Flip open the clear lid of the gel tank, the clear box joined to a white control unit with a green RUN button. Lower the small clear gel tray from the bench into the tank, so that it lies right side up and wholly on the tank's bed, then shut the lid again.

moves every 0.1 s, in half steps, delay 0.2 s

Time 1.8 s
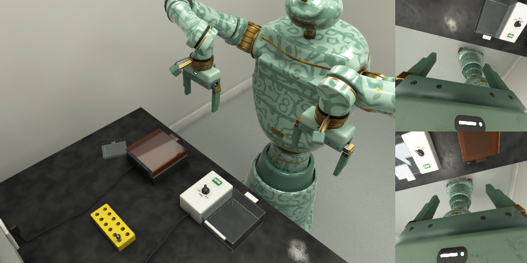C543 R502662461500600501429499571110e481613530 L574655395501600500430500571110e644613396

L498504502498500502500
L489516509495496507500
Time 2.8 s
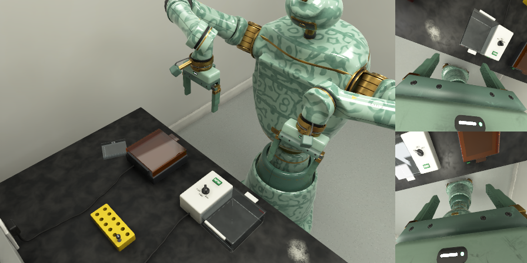C543 R502662461500600501429499571110e481613530 L559677405472594480418488556097e642623391

L458568533484482530497
L458570533484482532500
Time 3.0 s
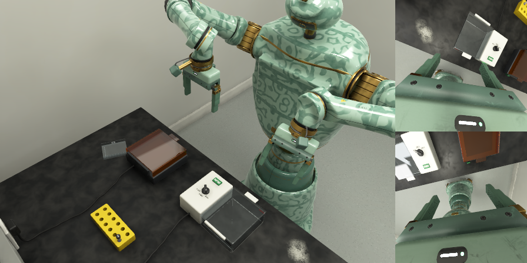C543 R502662461500600501429499571110e481613530 L555685408464589472416483552093e637625390

L460564531484482530496
L469546524489488523500
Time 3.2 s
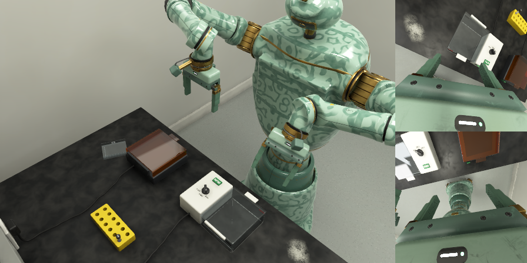C543 R502662461500600501429499571110e481613530 L550692411457582464415476547090e629627389

L480528516492492515500
L488522513493494511500
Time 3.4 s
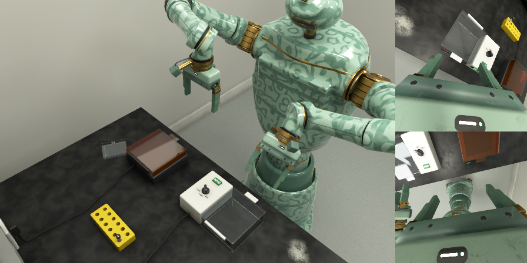C543 R502662461500600501429499571110e481613530 L546698414452577458415470544086e620631389

L486522512495494509500e464540500
L484524514495494509500e482608486
